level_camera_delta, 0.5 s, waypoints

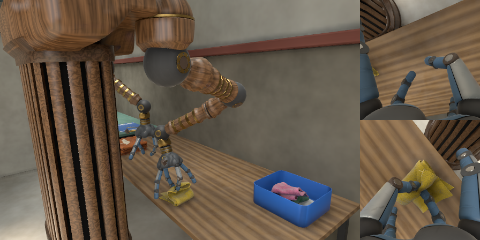R -41 587 1088, 22 93 -30, -56 37 74, 3, tips 0 -13 175, 115 0 177, 0 10 173, -116 0 177. L -217 500 1374, 0 100 0, -86 0 51, 40, tips 0 29 179, 146 0 157, 0 -30 179, -146 0 157. Base. Camera 649, -1 22 98, 100 4 0

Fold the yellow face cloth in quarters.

R497523503497499497497t500512493i500500500m500484489r500500500 L500500500500500500501t500500500i499500501m500500500r500500500 B500500500
